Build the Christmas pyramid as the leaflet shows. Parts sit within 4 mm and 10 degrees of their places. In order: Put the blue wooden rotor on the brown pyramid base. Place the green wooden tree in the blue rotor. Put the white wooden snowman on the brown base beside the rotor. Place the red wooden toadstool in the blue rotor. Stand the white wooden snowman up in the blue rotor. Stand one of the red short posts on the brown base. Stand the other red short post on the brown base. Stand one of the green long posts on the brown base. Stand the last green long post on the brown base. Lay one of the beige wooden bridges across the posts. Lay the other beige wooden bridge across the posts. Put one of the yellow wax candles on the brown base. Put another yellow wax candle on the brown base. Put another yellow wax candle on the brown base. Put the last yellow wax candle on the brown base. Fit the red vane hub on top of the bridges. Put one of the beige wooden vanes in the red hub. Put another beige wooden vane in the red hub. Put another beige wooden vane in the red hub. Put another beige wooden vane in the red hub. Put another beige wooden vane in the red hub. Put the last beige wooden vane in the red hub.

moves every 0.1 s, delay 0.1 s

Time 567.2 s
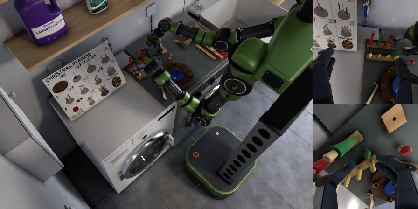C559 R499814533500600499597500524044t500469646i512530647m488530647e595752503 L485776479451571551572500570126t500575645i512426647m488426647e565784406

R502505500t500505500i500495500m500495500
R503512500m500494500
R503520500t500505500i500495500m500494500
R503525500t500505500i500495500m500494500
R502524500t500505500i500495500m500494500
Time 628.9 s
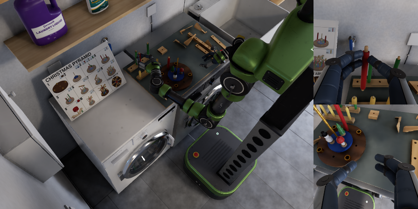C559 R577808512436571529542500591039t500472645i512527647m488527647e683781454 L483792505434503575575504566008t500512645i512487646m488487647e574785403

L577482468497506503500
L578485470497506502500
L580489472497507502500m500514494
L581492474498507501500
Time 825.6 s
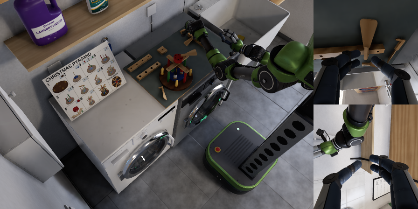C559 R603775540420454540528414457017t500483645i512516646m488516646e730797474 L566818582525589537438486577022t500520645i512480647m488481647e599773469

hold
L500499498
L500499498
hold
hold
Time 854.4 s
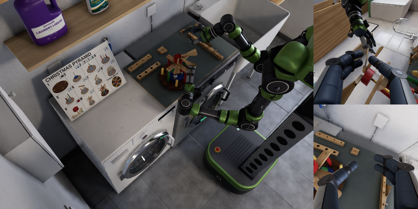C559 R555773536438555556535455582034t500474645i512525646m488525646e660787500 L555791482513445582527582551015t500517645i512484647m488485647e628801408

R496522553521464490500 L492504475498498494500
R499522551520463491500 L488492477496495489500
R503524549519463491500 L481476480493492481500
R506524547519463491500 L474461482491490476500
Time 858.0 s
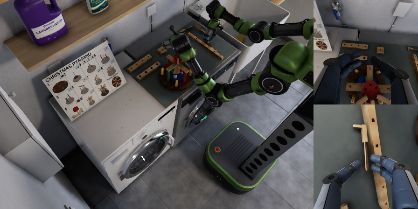C559 R595829578480585451430453446017t500484645i512518646m488518646e655767535 L518766511451571551572500569017t500518645i512483647m488484647e585786436

R500502497t500505500i500496500m500496500
Rt500505500i500496500m500496500
Rt500505500i500496500m500496500
Rt500505500i500496500m500496500
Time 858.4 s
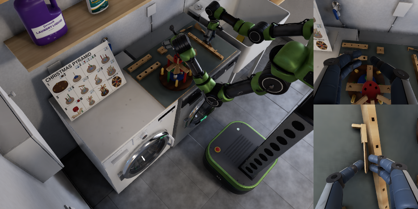C559 R595830577480585451430453446007t500490646i512513646m488513646e655767535 L518766511451571551572500569017t500518645i512483647m488484647e585786436

R501499499t500505500i500496500m500495500
Ri500496500m500495500
Ri500496500m500498500
Ri500501500
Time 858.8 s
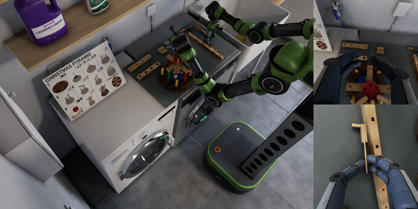C559 R595830577480585451430453446000t500493646i512510647m488510647e655767535 L518766511451571551572500569017t500518645i512483647m488484647e585786436

Rt500508496i500496498m500495497
Rt500514493i500492496m500490496
R501498499t500517490i500487494m500486494
R501490499500499501500t500516491
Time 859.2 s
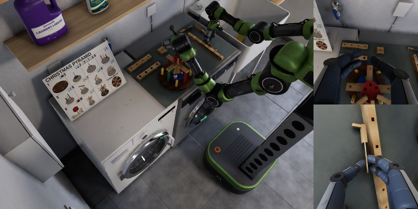C559 R595830577480585451430453446000t500495645i512510646m488510646e655767535 L518766511451571551572500569017t500518645i512483647m488484647e585786436

R501480500499499503500t500515492
R498466503496497511500
R493455505492495519500
R485449503487495527500
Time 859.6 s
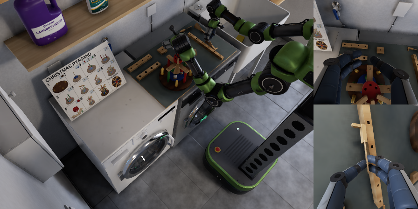C559 R593822578475581447435445447000t500496644i512510646m488509646e657768535 L518766511451571551572500569017t500518645i512483647m488484647e585786436

R475446498483496532500
R466448489481499535500
R458451480480503537500
R453455470481506537500
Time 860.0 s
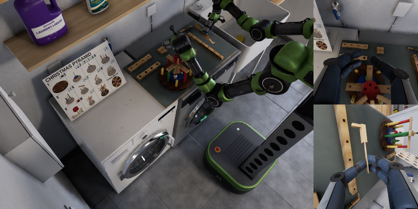C559 R585808576455561435457422456000t500496644i512510646m488509646e659767539 L518766511451571551572500569017t500518645i512483647m488484647e585786436

R450459461482509537500
R448462454484512537500
R448466448486514536500
R449468444487516536500
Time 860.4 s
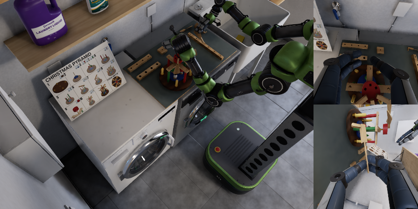C559 R567794563430523433491403476000t500496644i512510646m488509646e663775532 L518766511451571551572500569017t500518645i512483647m488484647e585786436

R450470441488517536500
R452471438489517536500
R455472436490518536500
R459473437489518536500
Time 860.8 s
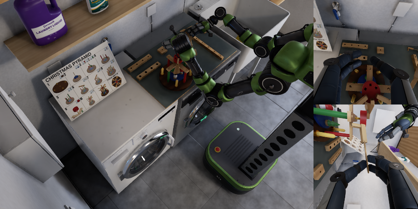C559 R554785547418491443520403485000t500496644i512510646m488509646e667783522 L518766511451571551572500569017t500518645i512483647m488484647e585786436

R465475440489518535500t500514493i500487494
R475482452489515530500
R485491465489513524500
R493504480492509515500
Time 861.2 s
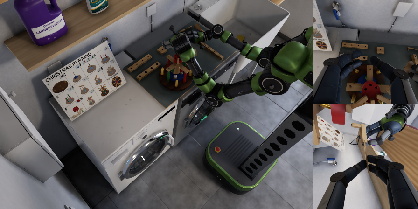C559 R543777530419457460551414490000t500495645i512509646m488509646e671791507 L518766511451571551572500569017t500518645i512483647m488484647e585786436

R498512490
R500513497
hold
hold
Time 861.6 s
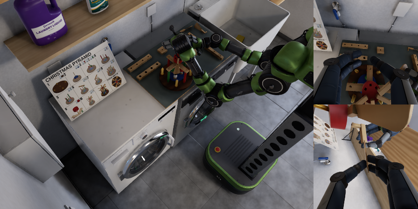C559 R542779527421447468558419492000t500495645i512509646m488509646e672792503 L518766511451571551572500569017t500518645i512483647m488484647e585786436

hold
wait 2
R501500499499500499500
R501501499498501498500
R501503499497501498500
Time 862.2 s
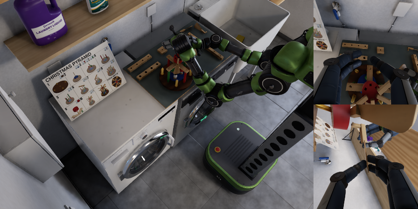C559 R542780527421447468558419492000t500495645i512509646m488509646e672792503 L518766511451571551572500569017t500518645i512483647m488484647e585786436

R501505499
R501506500
R501507500
R501507500
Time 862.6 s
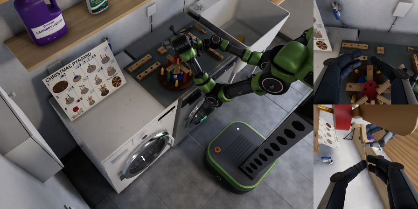C559 R541782527420448470556418493000t500495645i512509646m488509646e673792502 L518766511451571551572500569017t500518645i512483647m488484647e585786436

R501507500
R501507500
R501506500
R501506500
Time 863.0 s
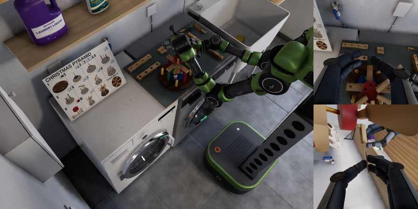C559 R541784527420448470556418493000t500495645i512509646m488509646e672792503 L518766511451571551572500569017t500518645i512483647m488484647e585786436

R501506500
R501507500
R501506500
R502504500
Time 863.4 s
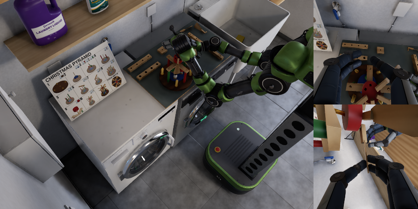C559 R541786527420448470556418493000t500495645i512509646m488509646e672792503 L518766511451571551572500569017t500518645i512483647m488484647e585786436

R502502500t500513494i500487494m500486494
hold
hold
hold
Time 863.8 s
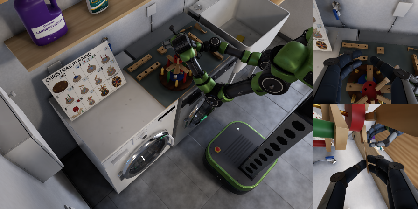C559 R541787527420448470556418493000t500495645i512509646m488509646e672792503 L518766511451571551572500569017t500518645i512483647m488484647e585786436

R505500498500505500500
R510500496500510500500
R516500493500517500500
R520499490500522500500
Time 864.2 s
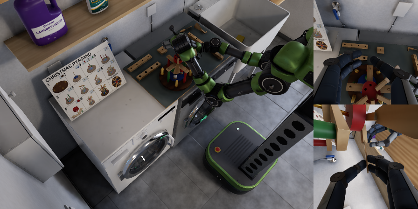C559 R542788527419448473556417491000t500495645i512509646m488509646e674793501 L518766511451571551572500569017t500518645i512483647m488484647e585786436

R521498489500523500500
R520498489500521501500
R516497491500517501500
R513497492500514502500
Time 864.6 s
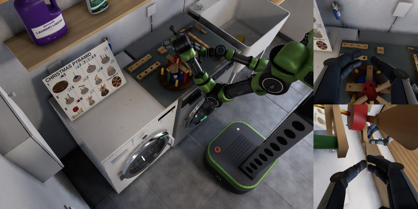C559 R548788525414449494551417478000t500495645i512509646m488509646e686798492 L518766511451571551572500569017t500518645i512483647m488484647e585786436

R510498493500512501500
R509498493501511501500
R508498493501510501500
R508498493500509501500
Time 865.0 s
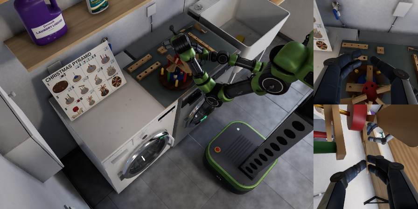C559 R550788523414449504548417472000t500495645i512509646m488509646e689799490 L518766511451571551572500569017t500518645i512483647m488484647e585786436

R508499493500508500500
R507498493500508500500
R507499493500509500500
R508499492500511501500
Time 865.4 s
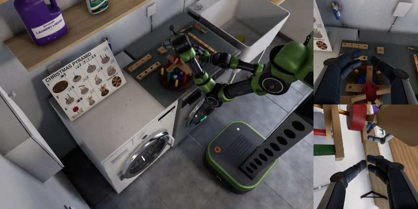C559 R552788521415449511546417467000t500495645i512509646m488509646e692799488 L518766511451571551572500569017t500518645i512483647m488484647e585786436

R509499491500513501500
R510498489500515501500
R511498486500518501500
R512497484500521501500
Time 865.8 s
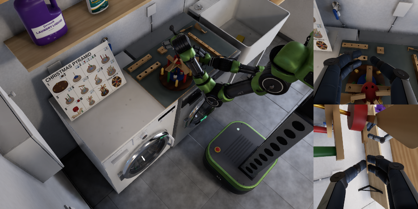C559 R554788519417449521541417462000t500495645i512509646m488509646e694800487 L518766511451571551572500569017t500518645i512483647m488484647e585786436

R511497484500520501500
R510497486501517501500
R507497491501511501500
R504498496
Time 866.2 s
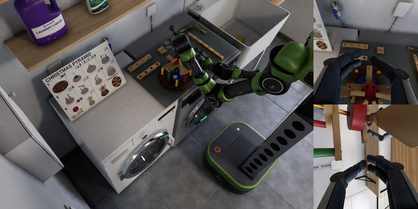C559 R558788515423449538533417454000t500495645i512509646m488509646e693800485 L518766511451571551572500569017t500518645i512483647m488484647e585786436

R501499502500498501500
R498499507500492501500
R499499508500491500500
hold
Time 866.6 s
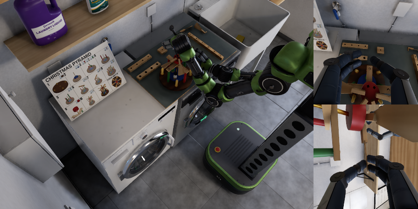C559 R558788515424448539533418453000t500495645i512509646m488509646e693800484 L518766511451571551572500569017t500518645i512483647m488484647e585786436

R501499502500497500500
hold
hold
hold
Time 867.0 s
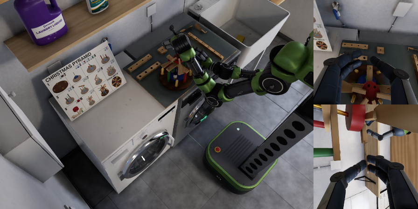C559 R557788516422448535535418455000t500495645i512509646m488509646e694800485 L518766511451571551572500569017t500518645i512483647m488484647e585786436

R501499500
L500499499
L494499495
R502499499500501500500 L484499488501500501500
R503499496500505500500 L471499479503500503500
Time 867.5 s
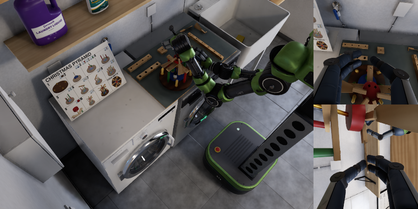C559 R557788516422448535535418455000t500495645i512509646m488509646e693800485 L517766510451571551572500569017t500518645i512483647m488484647e585786436

R505499491500510500500 L458499470505500504500
R506499484500517500500 L448500462506500506500
R508499479500523501500 L440500457507500507500
R508499474500528501500 L436500454508500508500
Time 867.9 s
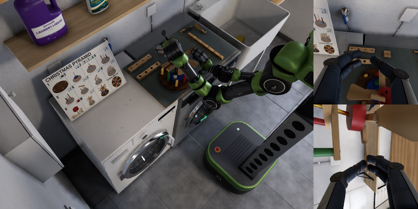C559 R559788514426448543530418452000t500495645i512509646m488509646e692800484 L505766501448566554572500569017t500518645i512483647m488484647e581785431

R508499471500531501500 L434499453509500508500
R507499471500530501500 L434499453509500508500
R505498473500528501500 L434500452509499508500
R503498477500523500500 L434499453508499508500
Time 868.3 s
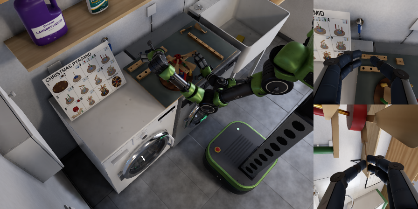C559 R561788505445448565512418444000t500495645i512509646m488509646e678796478 L482766485443555561573500569017t500518645i512483647m488484647e572782422

R502498483500518500500 L435499453508499508500
R502498489 L439499456507500508500
R502499495 L446499461506500507500
R502499503500497500500 L457499469505499505500
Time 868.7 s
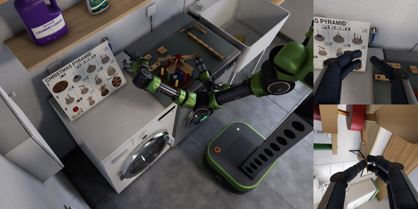C559 R561788501455448573504418443000t500495645i512509646m488509646e670793474 L464767473439547564573500569017t500518645i512483647m488484647e565777417

R503499508500492500500 L469498477
R503499509500491501500 L482498486
hold
L498498497500500501500
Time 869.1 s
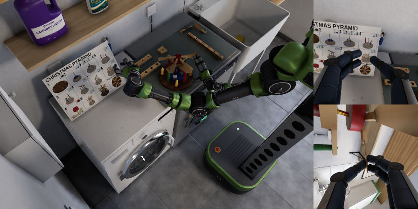C559 R561788503451448570507418444000t500495645i512509646m488509646e673794475 L454766466438542566572500569017t500518645i512483647m488484647e558771412

R501499500500499500500
hold
hold
hold
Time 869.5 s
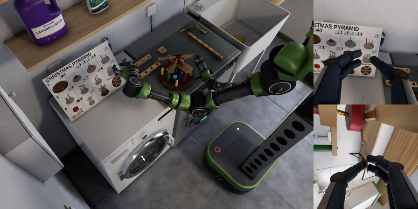C559 R561788503450448569508418444000t500495645i512509646m488509646e674795476 L453766465437542566572500569017t500518645i512483647m488484647e558770412

hold
Rt500510495i500490496m500491496
R502500499t500503499i500497499m500497499 L502499500
Rt500499500i500501500m500501500
Rt500498500i500502500m500502500
Rt500497500i500503500m500503500
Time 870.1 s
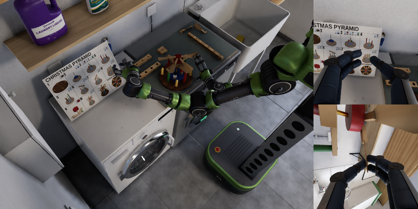C559 R562788503450448569508418444000t500493646i512510646m488510647e674795476 L454766465437542566572500569017t500518645i512483647m488484647e558770412

R503500499t500495500i500505500m500504500
R506503494t500489500i500507500m500507500
R510507488t500491500i500505500m500504500
R514511482t500494500i500502500
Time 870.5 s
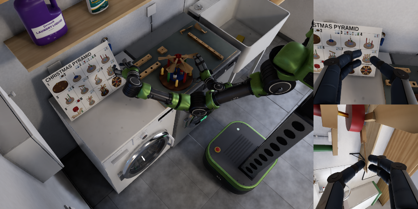C559 R562788502450448569508418444009t500488645i512515646m488514647e675795476 L454766465437542566572500569017t500518645i512483647m488484647e558770412

R517512480
R521508490
R524501505
R532494524
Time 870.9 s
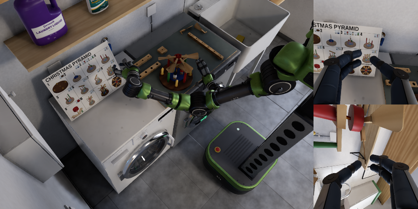C559 R566792497450448569508418444017t500482645i512517646m488516647e677796475 L454766465437542566572500569017t500518645i512483647m488484647e558770412

R541489538
R548489543
R551490541
R544492534
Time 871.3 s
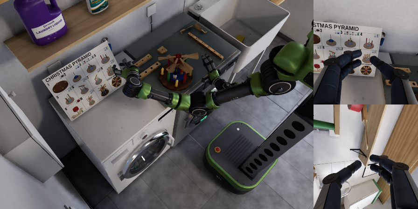C559 R578789508450448569508418444017t500482646i512517646m488516647e694800481 L454766466437542566572500569017t500518645i512483647m488484647e558770412

R533493526
R520495516
hold
hold
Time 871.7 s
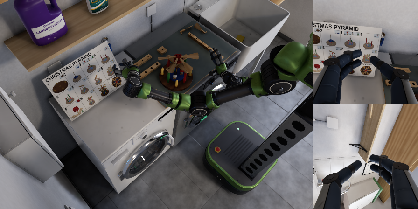C559 R588787516450448569508418444017t500482646i512517646m488516647e702801484 L454766465437542566572500569017t500518645i512483647m488484647e558770412

hold
hold
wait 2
B503497500
B512489500
